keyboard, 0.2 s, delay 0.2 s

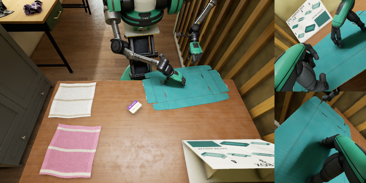R 247 757 565, 2 100 -2, 99 -1 11, 96, tips 16 -11 123, 21 106 124, 1 106 126, -13 107 122, -28 104 102. L 371 699 693, 1 95 -31, -6 31 95, 25, tips 17 -19 106, 16 -75 108, 6 -44 74, -10 -40 66, -21 -39 60. Base. Camera 774, 0 84 55, 100 0 0

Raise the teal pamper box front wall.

R> middle 1 -1 0 L> x1 B 1 -1 0.0
